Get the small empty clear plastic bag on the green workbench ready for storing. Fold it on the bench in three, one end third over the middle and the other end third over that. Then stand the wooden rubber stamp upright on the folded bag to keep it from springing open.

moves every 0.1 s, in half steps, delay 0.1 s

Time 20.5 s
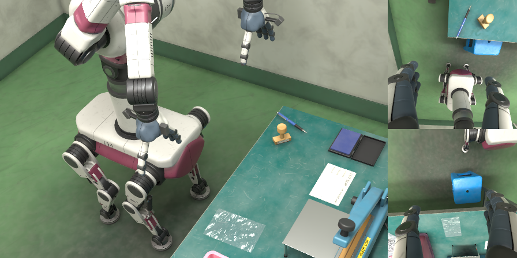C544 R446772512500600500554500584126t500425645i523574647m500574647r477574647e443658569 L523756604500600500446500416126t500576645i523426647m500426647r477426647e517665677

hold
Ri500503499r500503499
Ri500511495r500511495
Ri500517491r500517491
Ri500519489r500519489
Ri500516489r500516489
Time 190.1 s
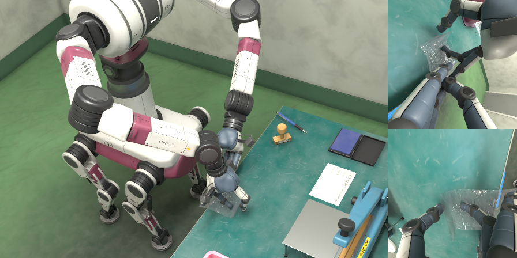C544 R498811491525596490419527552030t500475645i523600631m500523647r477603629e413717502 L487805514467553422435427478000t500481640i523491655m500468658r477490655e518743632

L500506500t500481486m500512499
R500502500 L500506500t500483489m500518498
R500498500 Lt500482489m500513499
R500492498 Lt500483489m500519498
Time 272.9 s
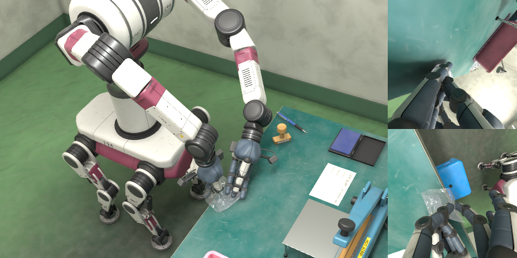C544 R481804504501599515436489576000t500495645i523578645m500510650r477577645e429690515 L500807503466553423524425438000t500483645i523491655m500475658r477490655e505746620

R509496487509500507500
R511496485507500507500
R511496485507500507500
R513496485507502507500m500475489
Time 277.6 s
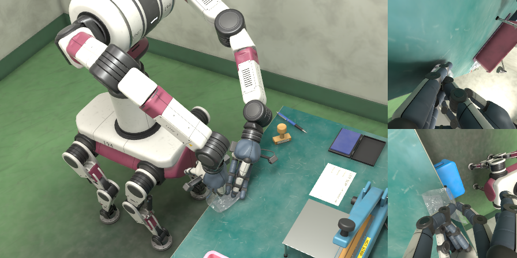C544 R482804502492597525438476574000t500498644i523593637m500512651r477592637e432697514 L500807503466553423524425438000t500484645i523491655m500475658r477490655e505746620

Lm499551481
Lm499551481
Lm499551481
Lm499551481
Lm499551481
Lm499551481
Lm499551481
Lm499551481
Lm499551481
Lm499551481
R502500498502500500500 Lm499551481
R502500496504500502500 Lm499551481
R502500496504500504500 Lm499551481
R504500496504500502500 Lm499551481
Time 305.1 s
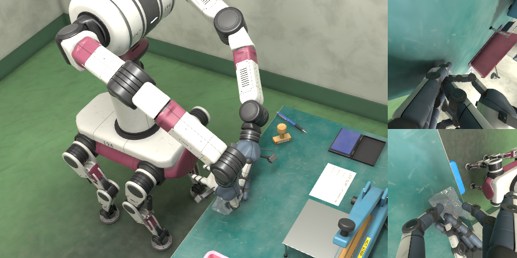C544 R488807495487594531439467572040t500471645i523599632m500529647r477602630e439712515 L502807501474553420530425441000t500482644i523491655m500473658r477491656e505744620

Rt500495500 Lt500483489m500551483
Rt500498500 Lm500552482
R500500498
R500500498498500498500 Lt500484490
R500504500491500491500 Lt500483489
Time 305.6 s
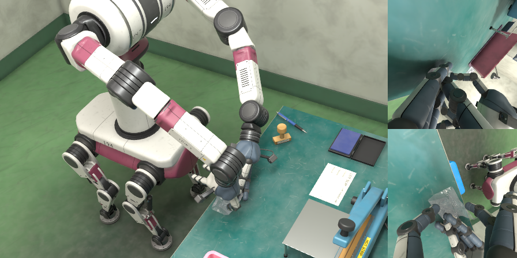C544 R488806495487594531439468572050t500466645i523599632m500533647r477603629e439711515 L502807501474553420530425441000t500482645i523491655m500474658r477491656e505744620

R498508502481500484500 Lt500484490m500552481
R498504502474500478500 Lt500483489m500553481
R498496502472500476500e477428506
R496494504472500476500 Lm500553480
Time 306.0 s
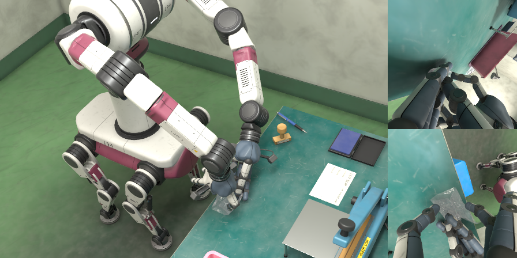C544 R488807495499599517436487576050t500466645i523599632m500533647r477602629e435702514 L502807501474553420530425441000t500482645i523491655m500474658r477491656e505744619

R496496506470500475500
R493496507470500475500
R493496511472500476500 Lm500553480
R493496513472500476500
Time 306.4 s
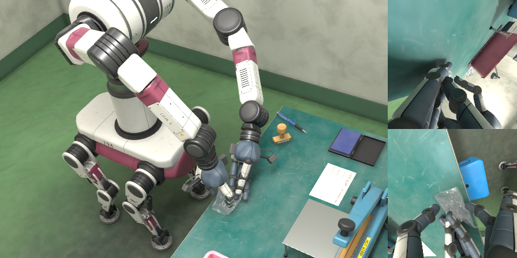C544 R487806496517598495436515576050t500465645i523599632m500533647r477602629e432688519 L502807501474553420530425441000t500482645i523491655m500474657r477491656e505744619

R492498517472500476500
R494500520472500476500
R496500520472500478500 Lt500483489
R498498520476500480500
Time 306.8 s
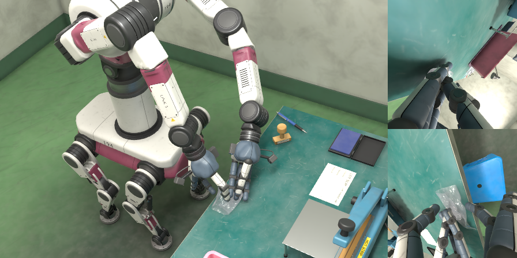C544 R486806500534591476441541570050t500465645i523599632m500533647r477602629e443679533 L502807501474553420530425441000t500482645i523491655m500474657r477491656e505744619

R502498518479500482500
R505500514485500489500 Lm500553480
R507500511491500493500 L500502498
R506500504
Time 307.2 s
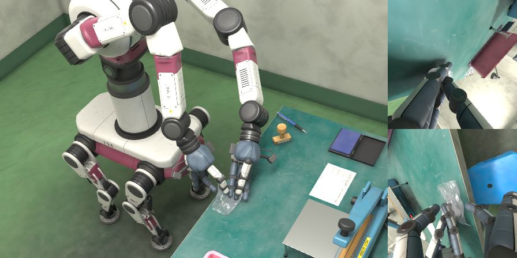C544 R486805503543582464446556563050t500465645i523599632m500533647r477602629e456682550 L502807501474553420530425441000t500483645i523491655m500475657r477491656e505744619

R504500500
hold
R502502502
hold
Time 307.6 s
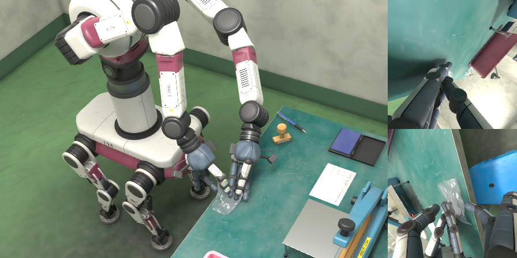C544 R487805503544582463447557563050t500465645i523599632m500533647r477602629e458683552 L502807500474553420530425441000t500483645i523491655m500475657r477491656e505744619

hold
R502500498
R504500496
R506500497
R506502497
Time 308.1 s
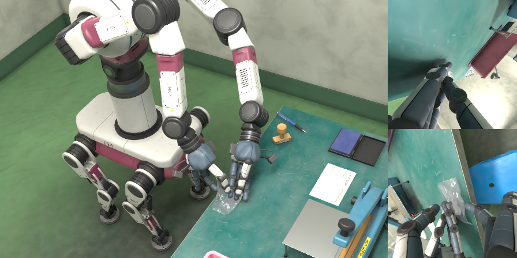C544 R488805503544582463447557563050t500465645i523599632m500533647r477602629e458683552 L502807500474553420530425441000t500483645i523491655m500475657r477491656e505744619

R508502497
R510502495
R511500493
R513500493m500496500
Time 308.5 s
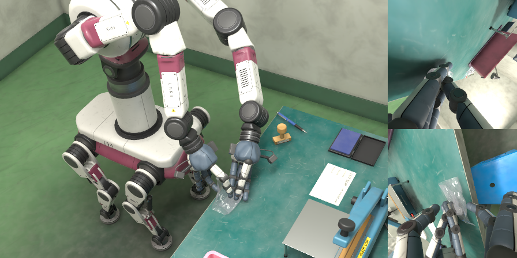C544 R489805503544582463447557563053t500465645i523599632m500536646r477602629e458683552 L502807500474553420530425441000t500483645i523491655m500475657r477491656e505744619

R515500491m500494500
R515500491m500492501
R515502493m500490501
R517504493498500496500m500488501
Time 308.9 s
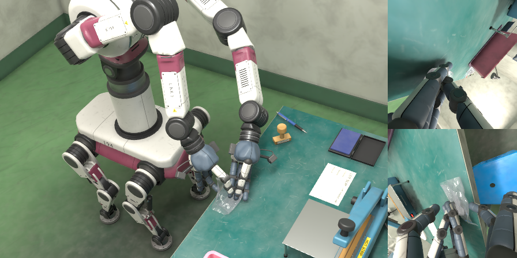C544 R489805502543583464446556563057t500466645i523599632m500540646r477602629e457683551 L501807500474553419530425441000t500483645i523491655m500474657r477491656e505744619

Rm500486501
Rm500484501
Rm500483500
Rm500482500
Rm500481500
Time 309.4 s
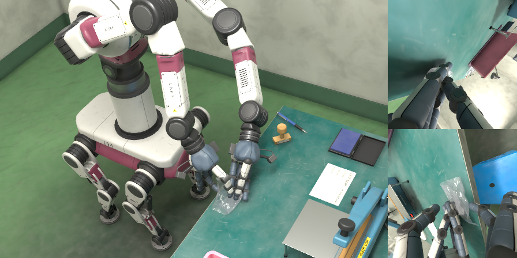C544 R489805502543583464446555563057t500466645i523599632m500540646r477602629e457683551 L501807501474553419530425441000t500483645i523491655m500474657r477491656e505745619

Rm500480500
Rm500479499
R515502493m500478499 Lm500549483
R512502495m500477499 Lm500522496
R508504497m500477498 Lm500524496
R504504500m500477497 L500504500t500483489m500527495
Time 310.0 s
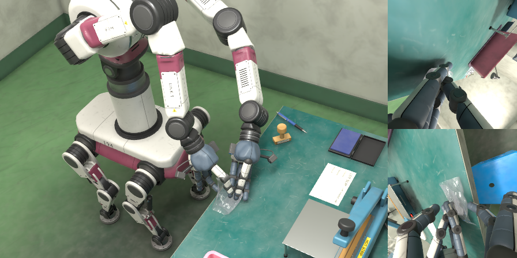C544 R489805503543583464446555563054t500466645i523599632m500537647r477602629e457683551 L502807500474553419530425441000t500482644i523491655m500473658r477491656e505744619

R500502500m500478497e504506502 Lm500530494
R498500502m500481497e502502502 Lm500531494
R498500500m500484497e502502502 Lm500534493
R498502500m500491498e502500502 Lm500536492
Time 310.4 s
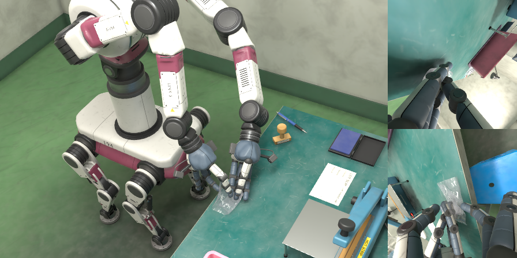C544 R488805504544582464447557563039t500466645i523599632m500522646r477602629e458683552 L502806500474553419530425441000t500481644i523491655m500472658r477491656e505744619

Rm500498499 Lm500538491
R500502498m500502500 Lm500539491
Rm500506501 Lm500541490
Rm500509501 Lm500543488
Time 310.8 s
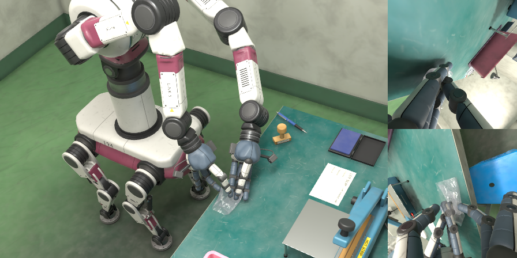C544 R488805504545582463447557563036t500465645i523599632m500519645r477602629e458683552 L502807501474553419530425441000t500482645i523491655m500473658r477491656e505744620

Rm500512502 Lm500545487
Rm500510501 Lm500547486
Rm500507501 Lm500549485
Lm500551483
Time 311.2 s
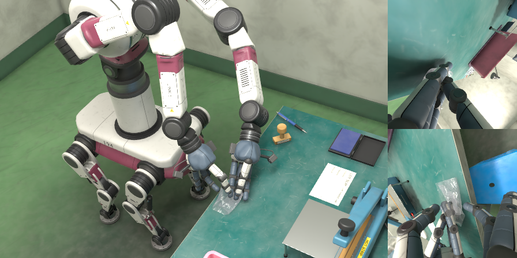C544 R488805504545582463447557563048t500465645i523599632m500530647r477602629e458683552 L502807501474553419530425441000t500482645i523491655m500474658r477491656e505744620

hold
Lm500551482
Lm500552482
Lm500552481
Lm500552481
Lm500553480
hold
Lm500552481
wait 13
L500500498
L500498498
L502498498
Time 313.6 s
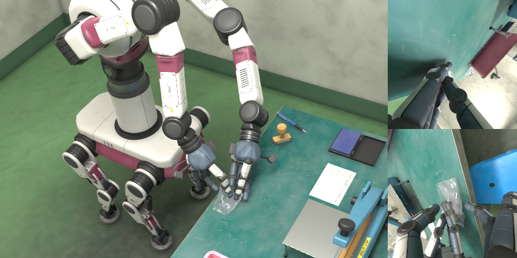C544 R488805504545582463447557563050t500465645i523599632m500533647r477602629e458683552 L502807500474553420530425441000t500483645i523491655m500475658r477491656e505744619

L502498498
hold
L500498500
hold
L500500500m500530493
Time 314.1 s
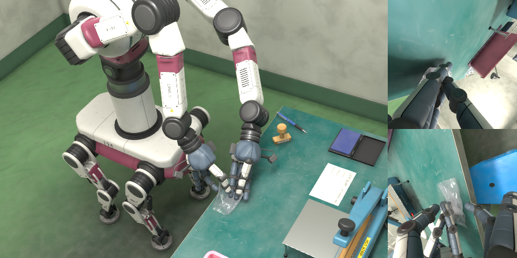C544 R488805504545582463447557563050t500465645i523599632m500533647r477602629e458683552 L502806500474553419530425441000t500483645i523491655m500475658r477491656e505744619

Lm500514498
Lm500513498
Lm500517498
Lm500522497
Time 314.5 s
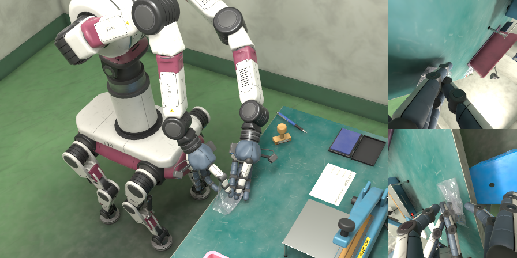C544 R488805504545582463447557563050t500465645i523599632m500533647r477602629e458683552 L502806500474553419530425441000t500480644i523491655m500471658r477491656e505744619

Lm500525496
Lm500528496
Lm500530495
Lm500533494
Lm500534494
